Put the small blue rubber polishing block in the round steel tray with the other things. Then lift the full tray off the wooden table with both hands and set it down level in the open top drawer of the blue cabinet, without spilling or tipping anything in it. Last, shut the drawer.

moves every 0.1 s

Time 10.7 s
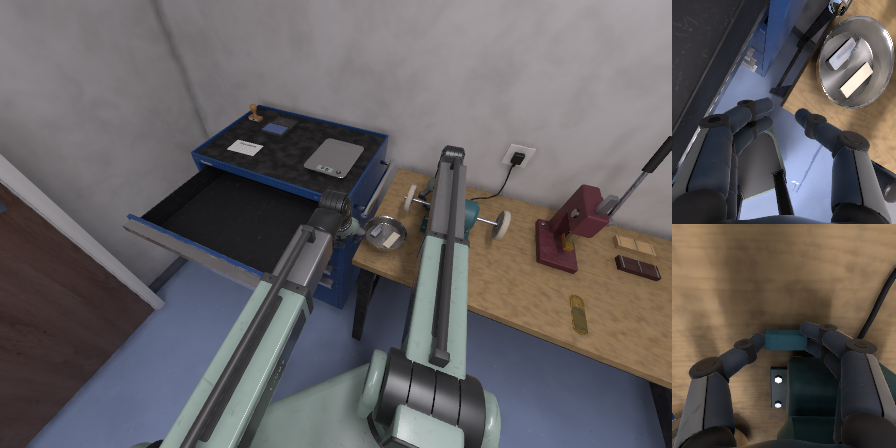C549 R592684437504599509594500466040t500471645i512525646m488531647e581622407 L507665378516594530598481507023t500521645i512481646m488481646e489608336

R499486500 Lt500498500i500501500m500501500
R500479499 Lt500491497i500507498m500507498
R500470499 Lt500500501i500501500m500501500
R500460499 Lt500494498i500505499m500505499
R499451499500498500500 Lt500504502i500498502m500498502
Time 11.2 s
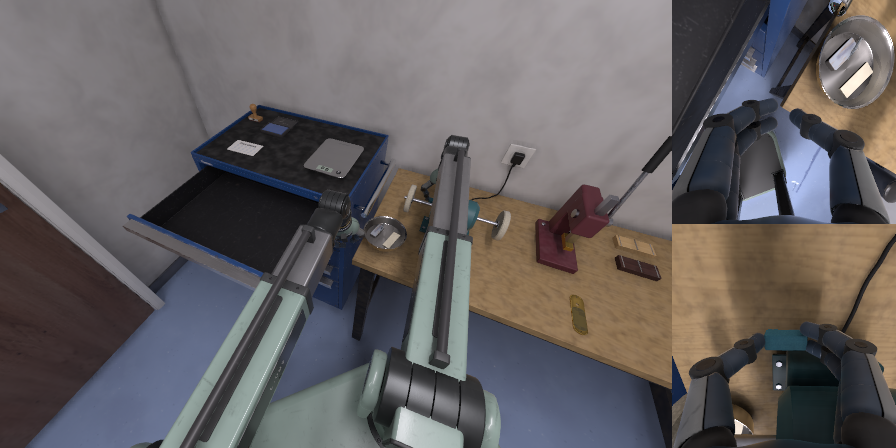C549 R592673437504599509594500466040t500471645i512525646m488531647e581614407 L507665378516594530598481507010t500514644i512486645m488486645e489608336

R499445498500494500500 Li500498501m500498501
R498444497500489500500 Li500497501m500497501
R497445496500485500500
R495450495500484500500
R491458493500486500500
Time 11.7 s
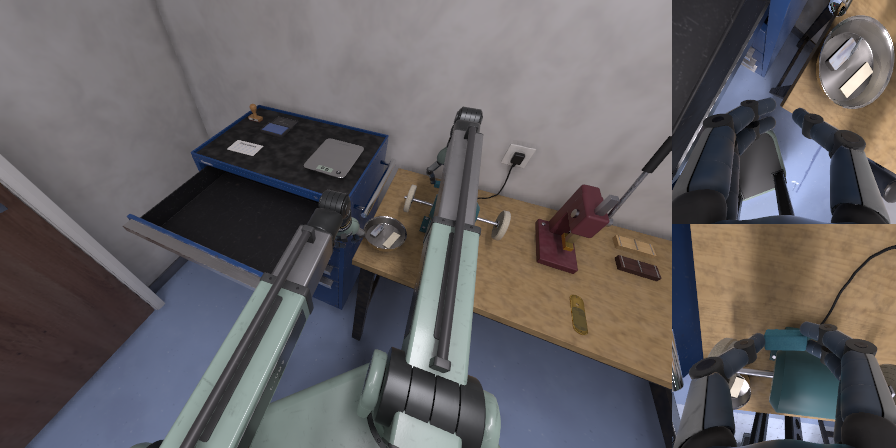C549 R591651435502599510599500483040t500471645i512525646m488531647e581595406 L507665378516594530598481507017t500518646i512483647m488483647e489608336

R483466489500487500500
R471470483500485500500
R459475477500482500500
R450480472500480500500
R445487468500479500500
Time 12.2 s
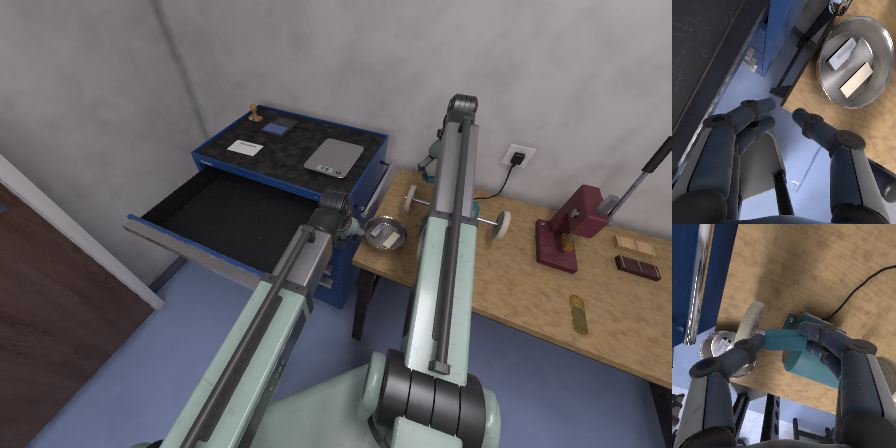C549 R577640427500599511600499507040t500471645i512525646m488531647e572585398 L507665378516594530598481507017t500518646i512483647m488483647e489608336

R443492467500478500500
R442497466499478500500
R443503467499478500500
R444509467499478500500
R447519468500478500500
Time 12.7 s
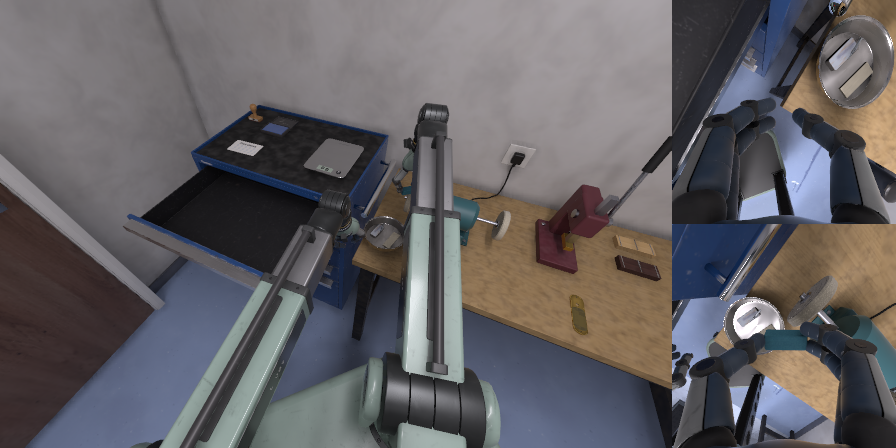C549 R553641413497599510592499538040t500471645i512525646m488531647e553585384 L507665378516594530598481507017t500518646i512483647m488483647e489608336

R454530470500478500500
R465543475500479501500
R478550481499480501500
R490550488500482501500
R497543493500485500500
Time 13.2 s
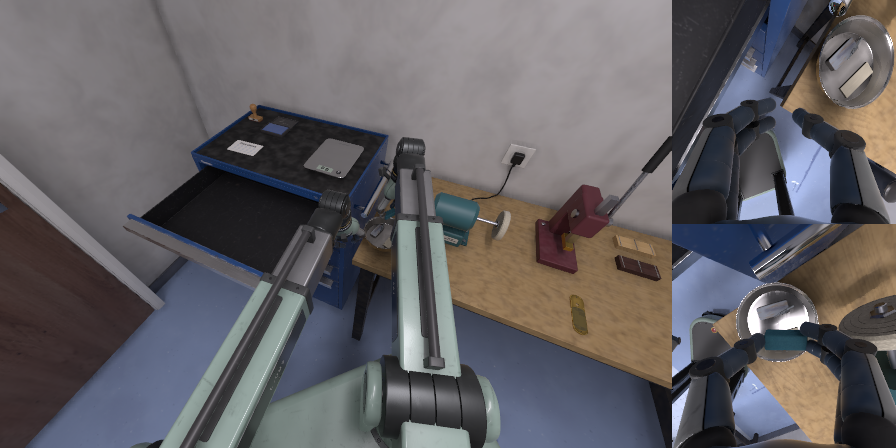C549 R542660404494599509577499564040t500471645i512525646m488531647e543600374 L507665378516594530598481507017t500518646i512483647m488483647e489608336

R501531497500489500500
R502520498500493500500
hold
hold
hold
R499499500
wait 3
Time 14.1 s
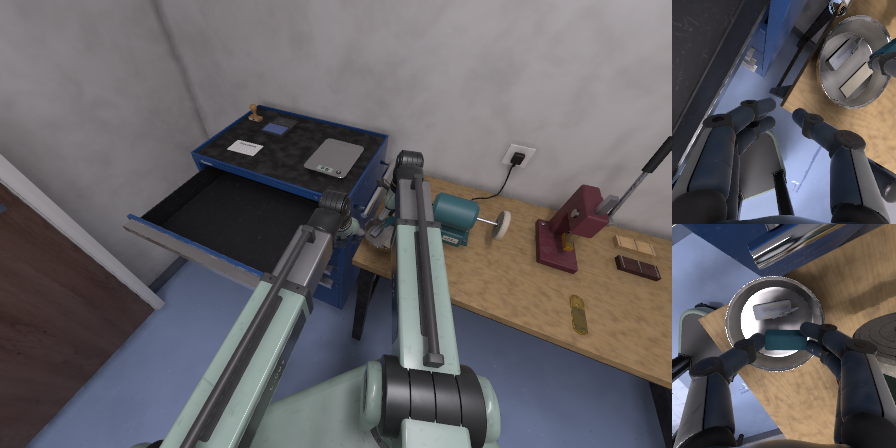C549 R542667403493599508572499570040t500471645i512525646m488531647e544607373 L507665378516594530598481507017t500518646i512483647m488483647e489608336

R500505500
R500511500500499499500
R500522500
R500528500
R500528500
